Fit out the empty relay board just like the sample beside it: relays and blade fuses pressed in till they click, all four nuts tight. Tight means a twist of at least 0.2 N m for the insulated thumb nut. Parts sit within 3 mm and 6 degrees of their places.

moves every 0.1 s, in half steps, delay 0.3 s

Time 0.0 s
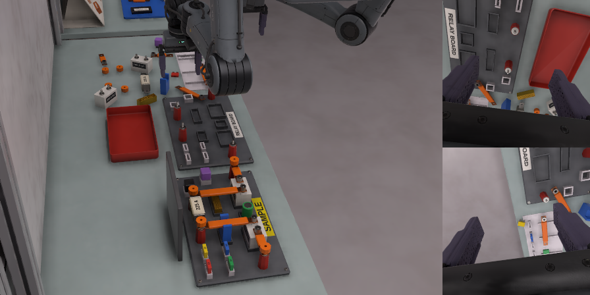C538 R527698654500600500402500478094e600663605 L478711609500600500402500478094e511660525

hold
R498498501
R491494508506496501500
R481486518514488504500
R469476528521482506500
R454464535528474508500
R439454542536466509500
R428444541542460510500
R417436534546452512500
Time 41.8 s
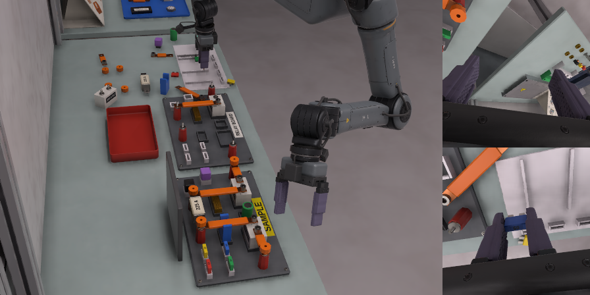C538 R491750692500600500478500597028e486625745 L552717467493586449568466435094e619698553

R473490403500500500500
R480492402
R486494402
R496496400
R504498399e448534394
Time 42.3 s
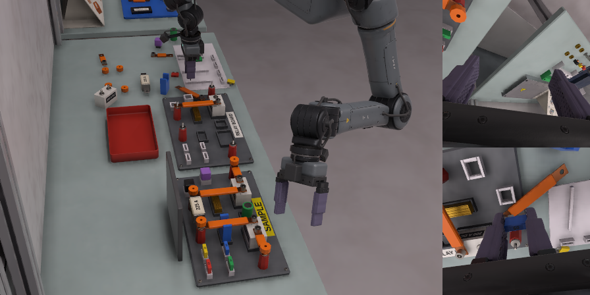C538 R481747664500600500478500597028e467641725 L552717467494586449568466435094e619698553

R511500400e455528389
R516502401
R525506401
R530508404e484526388
R532512405e486508380
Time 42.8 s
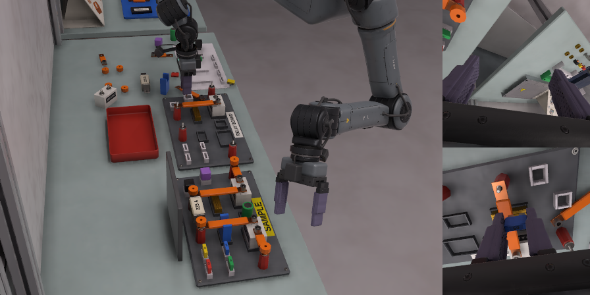C538 R480746639500600500478500597028e456649703 L552717467494586449568466435094e619698553

R534518408e495504381
R535524410e511516394
R538534413e522528407
R535538427
R526540446
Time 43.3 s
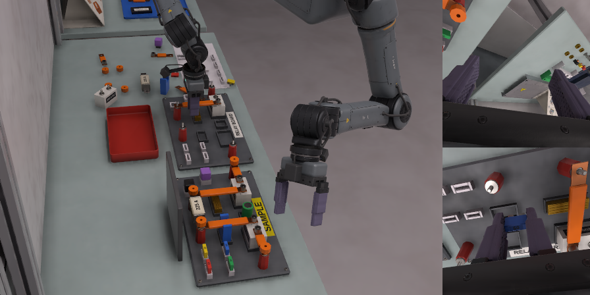C538 R489750610500600500478500597028e453656665 L552717467494585449568466435094e619698553

R514532466
R508518484
R502506495
hold
hold
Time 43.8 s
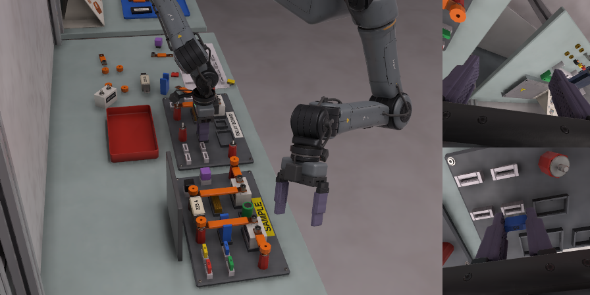C538 R496759595500600500478500597028e459662652 L552717467494586449568466435094e619698553

R500500500
hold
R500506500
R498518501
R497524499
R500522500
R500520500
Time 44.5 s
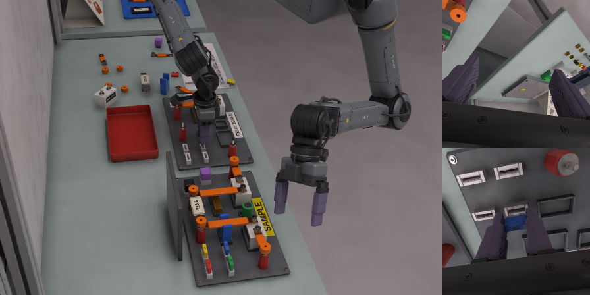C538 R496761594500600500478500597028e460663651 L552717467493586449568466435094e619698553

R500524500
R500522500
hold
hold
R500506500
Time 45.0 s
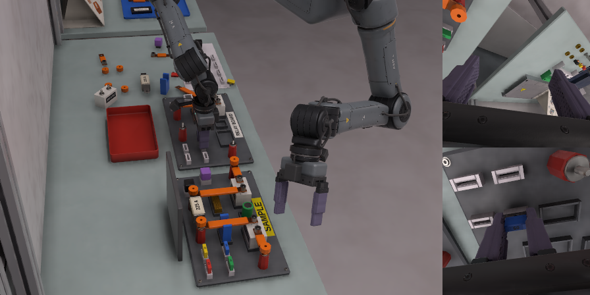C538 R496765594500600500478500597028e461664651 L552717467493586449568466435094e619698553

R500500500
R500498500
hold
hold
R500498500500500500513
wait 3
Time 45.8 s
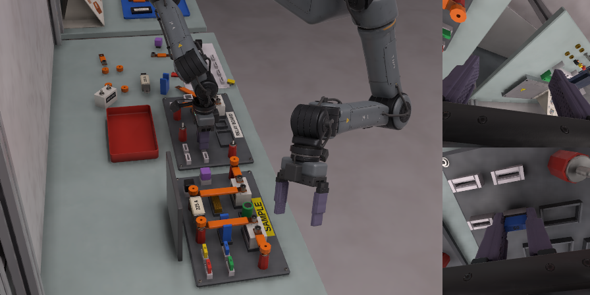C538 R496765594500600500478500597028e461665651 L552717467493586449568466435094e619698553

hold
hold
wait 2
R499472503
R497444508
R491442530
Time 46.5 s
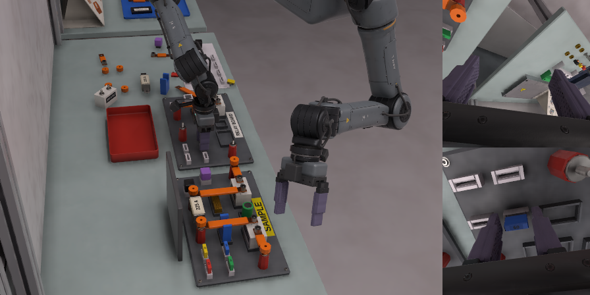C538 R496765594500600500478500597041e461665651 L552717467493586449568466435094e619698553

R484456556500502500500
R476472583500504500500
R471482598502504499500
R469490603502506499500e482472604
R469494603500506500500e491470610
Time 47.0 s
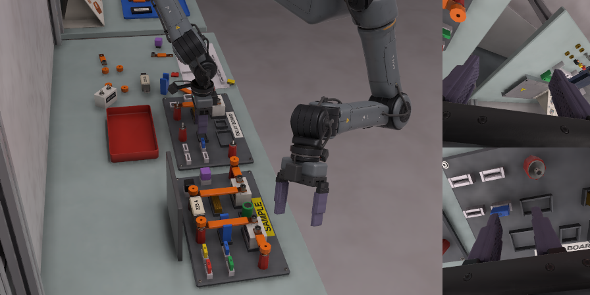C538 R493753603500600499479501598041e456659658 L552717467493586449568466435094e619698553

R468496602500506500500e501470614
R471498603500506500500e511468617
R471500603499506498500
R469500603499506498500
R469500603500506500500
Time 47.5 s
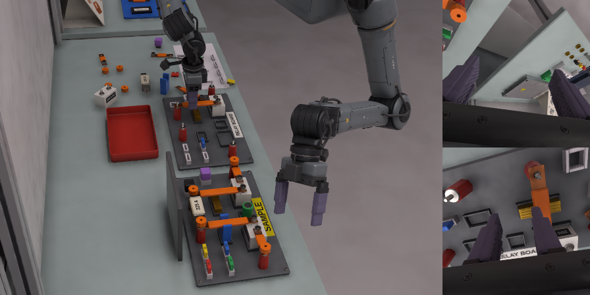C538 R485751631499600500484500599041e453652688 L552717467493586449568466435094e619698553

R469502603500508500500
R469502603500508500500
R469502603500506500500
R469504603500506500500
R468504602500506500500
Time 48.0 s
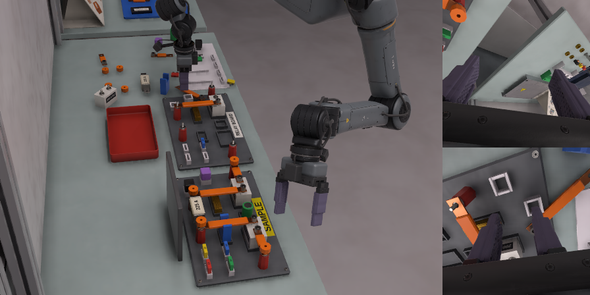C538 R475751662500600500491500600041e465639724 L552717467493586449568466435094e619698553

R469504603500506500500
R469504603500506500500
R469504603501506502500
R469504603501506502500
R469506603500506500500
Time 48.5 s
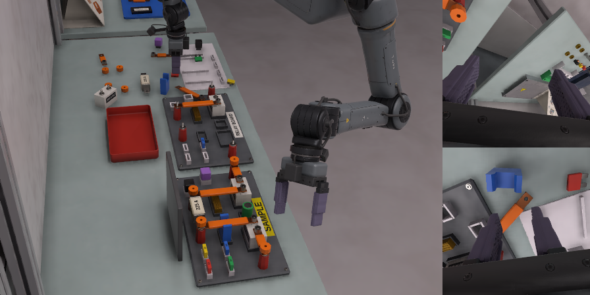C538 R468752688500600500496500600041e478629739 L552717467493586449568466435094e619698553

R468506602500508500500
R468506602500508500500
R470508601500506500500
R471508603500506500500
R468508602500506500500e506504504 Le501500502
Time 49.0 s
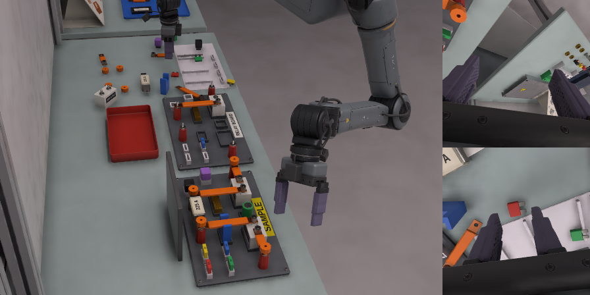C538 R459753717500600500502500600041e488622746 L552717467493586449568466435094e619698553

R469510603502506499500
R468512602501506502500
R472516602501506502500
R471518598500506500500
R473522587502506499500
